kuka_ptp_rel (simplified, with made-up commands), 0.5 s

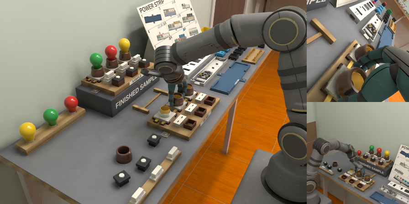R joints 23 19 26 104 -49 69 115, 464 -110 49, 0 0 -100, -1 -100 0, 55, tips 12 5 105, 20 73 105, 5 73 105. Torso joints 410. Base. Camera 92 645 578, 44 -71 -54, -85 -52 0

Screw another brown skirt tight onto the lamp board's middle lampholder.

PTP_REL {A1 11.68, A2 -11.66, A3 -1.42, A4 12.67, A5 20.41, A6 -36.81, A7 -62.14}
GRIP(55.6)
